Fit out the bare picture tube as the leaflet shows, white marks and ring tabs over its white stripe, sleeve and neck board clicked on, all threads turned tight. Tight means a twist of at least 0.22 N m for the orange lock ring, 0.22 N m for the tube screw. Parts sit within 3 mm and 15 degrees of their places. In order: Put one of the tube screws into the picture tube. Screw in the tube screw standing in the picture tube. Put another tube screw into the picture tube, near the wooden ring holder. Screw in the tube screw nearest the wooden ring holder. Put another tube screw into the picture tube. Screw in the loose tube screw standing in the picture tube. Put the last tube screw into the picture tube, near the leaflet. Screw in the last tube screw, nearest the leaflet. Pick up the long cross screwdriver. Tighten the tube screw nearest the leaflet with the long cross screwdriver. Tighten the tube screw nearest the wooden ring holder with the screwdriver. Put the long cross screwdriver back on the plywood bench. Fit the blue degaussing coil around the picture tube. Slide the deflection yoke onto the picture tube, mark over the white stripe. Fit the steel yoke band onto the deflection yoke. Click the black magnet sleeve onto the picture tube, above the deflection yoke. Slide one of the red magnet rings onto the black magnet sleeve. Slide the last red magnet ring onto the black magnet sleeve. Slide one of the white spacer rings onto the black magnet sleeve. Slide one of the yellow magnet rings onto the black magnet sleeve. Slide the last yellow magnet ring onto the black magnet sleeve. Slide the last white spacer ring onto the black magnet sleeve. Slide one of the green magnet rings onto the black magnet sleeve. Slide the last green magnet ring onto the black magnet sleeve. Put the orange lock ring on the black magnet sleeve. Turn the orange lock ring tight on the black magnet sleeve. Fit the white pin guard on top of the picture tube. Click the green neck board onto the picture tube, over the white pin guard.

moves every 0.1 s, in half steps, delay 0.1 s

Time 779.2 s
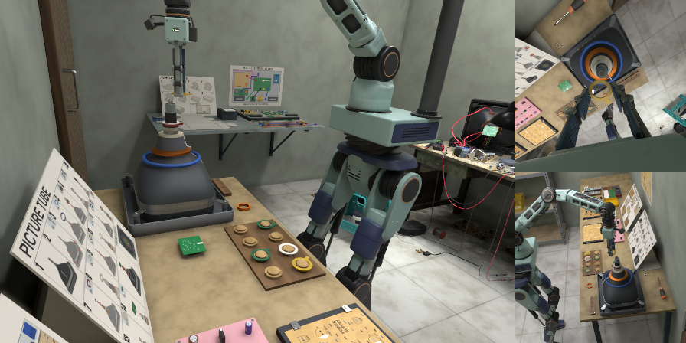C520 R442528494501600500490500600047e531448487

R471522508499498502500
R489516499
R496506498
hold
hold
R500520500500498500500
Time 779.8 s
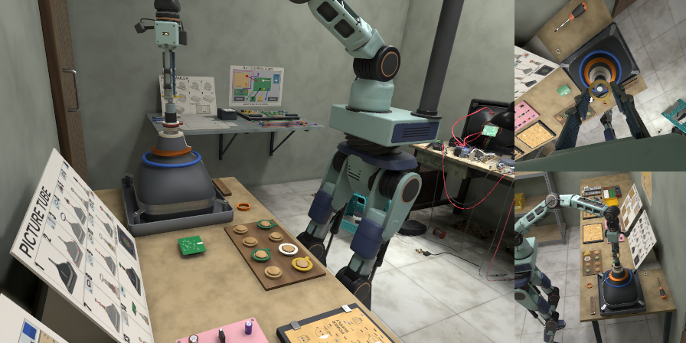C520 R436531496500600500488500599047e524455491

R498540499500496500500
R498550499
R500546500
R500536500
R500522500
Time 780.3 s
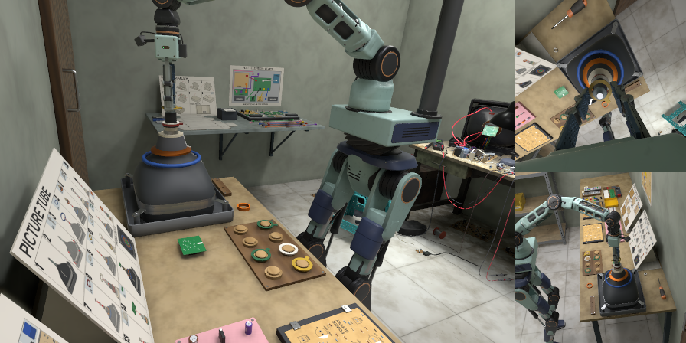C520 R436541496500600500487500599047e523457490

R500510500
hold
hold
hold
hold
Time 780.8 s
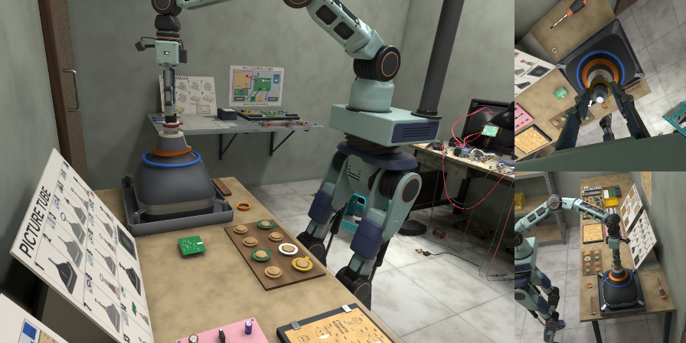C520 R436543496500600499487501599047e522458490

R501504498
hold
hold
hold
hold
R502504496
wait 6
R503504495
hold
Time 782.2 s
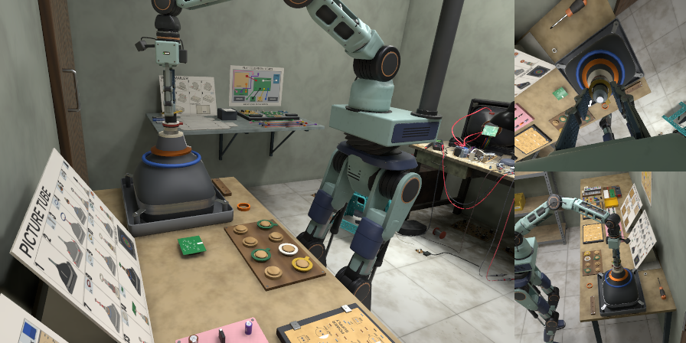C520 R436543496499600500487500599047e523458490

hold
hold
hold
R502500496
R502500496500498500500
hold
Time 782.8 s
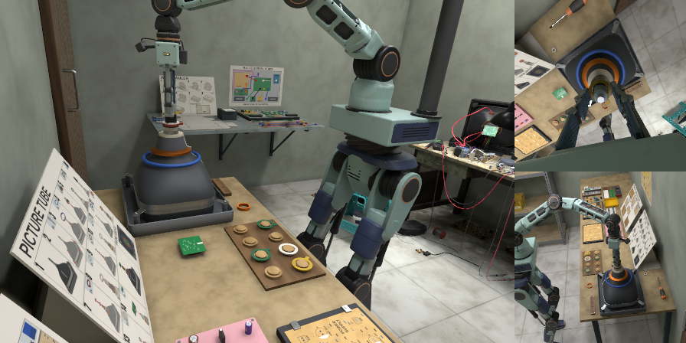C520 R436544496500600500487500599047e523457489

hold
R502514496
R502528496
R502530496
R502520496499500497513
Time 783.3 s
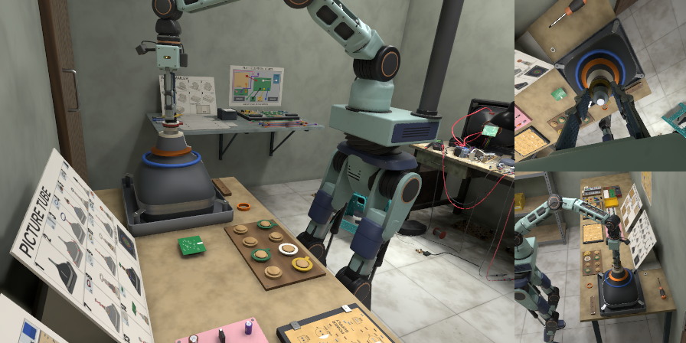C520 R436546496499600500486500599047e523458489

R502510496
hold
hold
hold
hold
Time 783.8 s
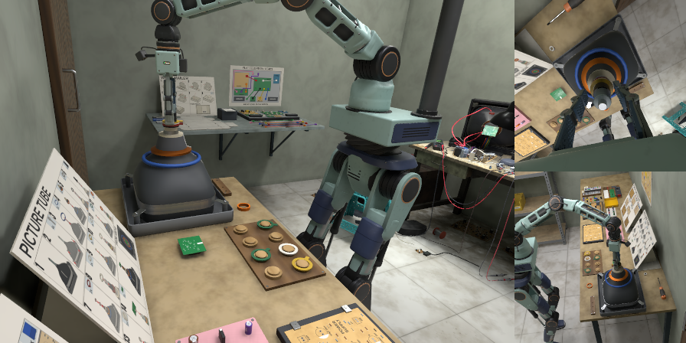C520 R437549495500600500486500599060e522460489

hold
R500478500
R500452500
R506428501502498501500e515476501
R515418501502494501500e525466499
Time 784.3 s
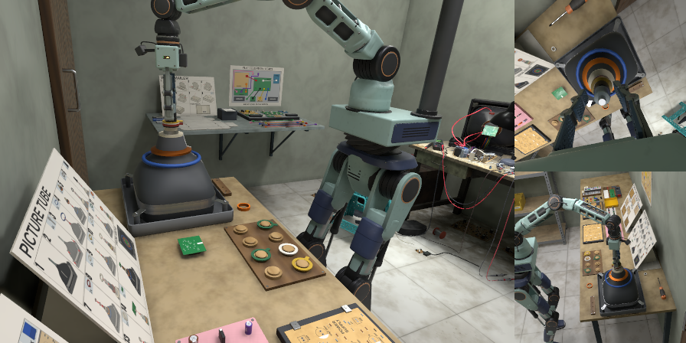C520 R437544495500600500486500599060e523458490

R548434493500488500500e549442491
R581466490500482500500e573426481
R597496482500480500500e581430478
R598518476501482498500
R595534472501482498500
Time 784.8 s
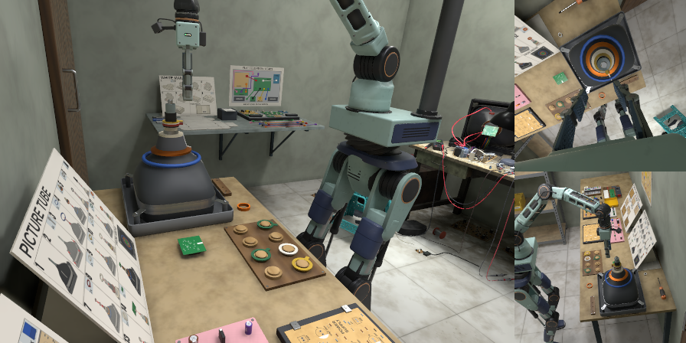C520 R452531493499600500474500597060e538442486

R592540469501480498495
R589542467501480498500
R584546462501480498500
R582550459501482498500
R579552455501482498500e535490484
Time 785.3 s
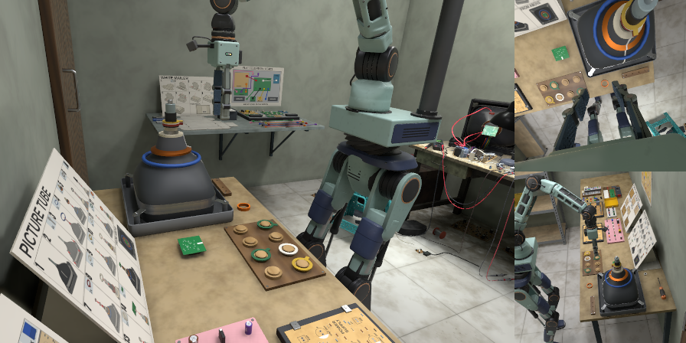C520 R478542484499600500456500590055e556431485

R576554451501480498500e530496481
R572554447499480497500e525500481
R568554445498482499500
R568558445500482500500
R566558441500480500500
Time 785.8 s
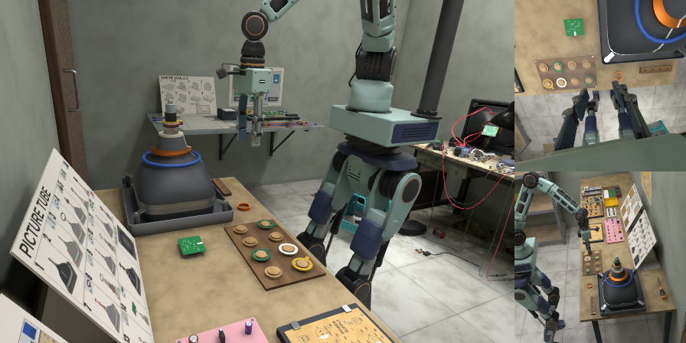C520 R498557470500600500441500581055e564429480

R560558439500480500500
R558558435500480500500
R554558433498482499500
R552560432498482499500
R549560431498480499500e507538452
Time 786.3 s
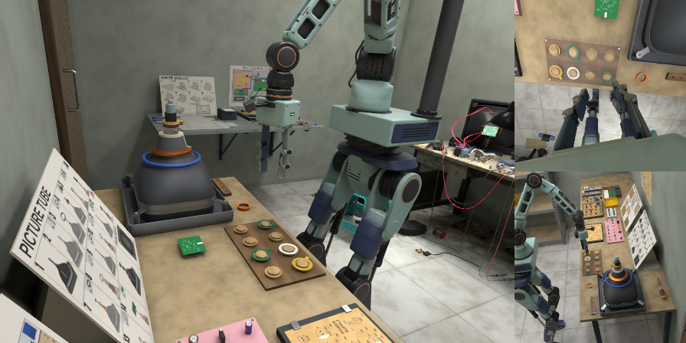C520 R515574453499600500427499568055e567435471

R546558427498480499500
R543560425500482500500
R538560425500482500500
R535558423498480499500
R529556425498482499500
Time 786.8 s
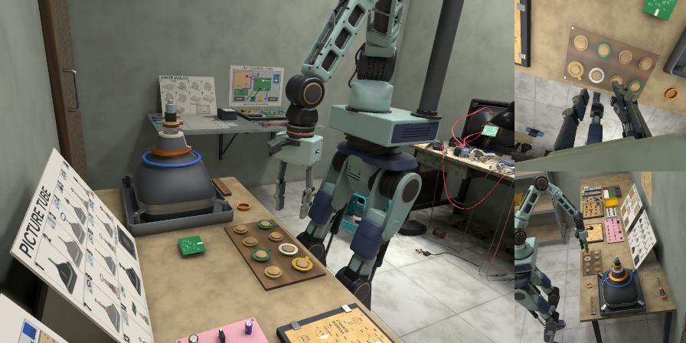C520 R528591433500600501415499553055e569447456

R525552430497484501500
R517542448497486501500
R509526469498492499500
R504512484498496499500
R501504494
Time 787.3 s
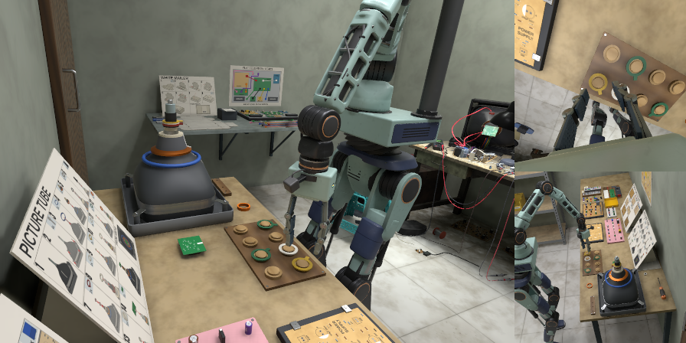C520 R534603417500600501409500541055e571460447

hold
hold
hold
hold
R500514500
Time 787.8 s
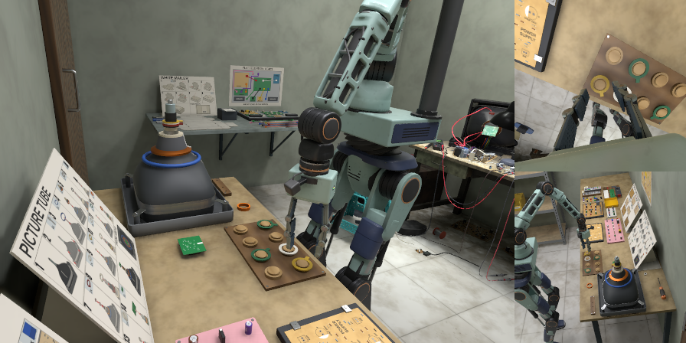C520 R534604416500600500409500541055e570460447

R500530500
R500538500
R498536499
R500532500
R502524501
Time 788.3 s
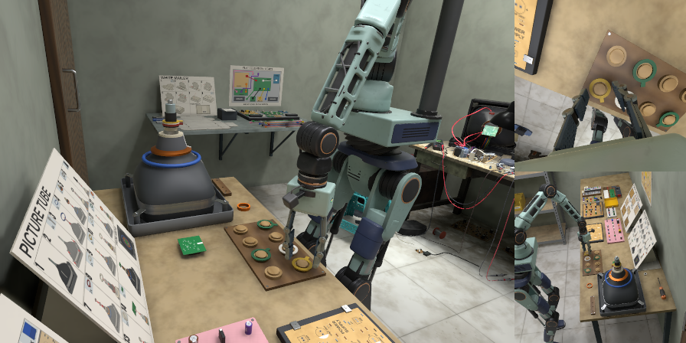C520 R534612416500600500409500541055e568466445

R500512500
hold
hold
R500500500500500500482
hold
hold
